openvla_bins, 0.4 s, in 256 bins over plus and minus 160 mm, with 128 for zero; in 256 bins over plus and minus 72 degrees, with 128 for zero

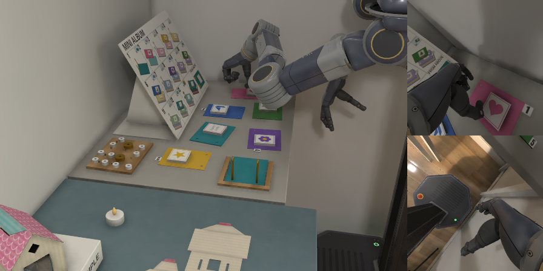R 464 -58 1494, 62 76 19, -76 53 38, 96, tips 15 -12 123, 21 106 124, 4 106 125, -13 107 122, -28 104 102. L 118 -173 1573, 5 86 51, 78 29 -56, 37, tips 15 -11 112, 15 -82 113, 6 -44 74, -10 -40 66, -21 -39 60. Base. Camera 1401, 0 -89 -46

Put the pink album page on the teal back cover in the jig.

128 128 128 128 128 128 255 128 128 128 128 128 128 128 128 128 128 128 128 128 128 128 131 128 127 125 143 139 99 128 128 128 128 128 128 128 128 128 128 128 128 128 128 128 128 128 128
